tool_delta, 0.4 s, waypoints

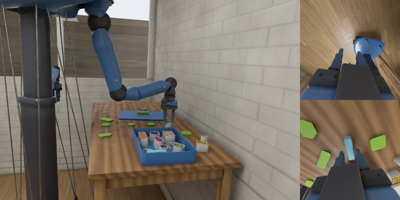R 128 360 1309, 0 100 -1, 97 0 -26, 38. L -697 326 1639, 0 100 0, 90 0 -44, 42. Base. Camera 434, 1 18 98, 100 -4 0

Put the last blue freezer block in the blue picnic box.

R500500536500500500500 L500500500 B500500500
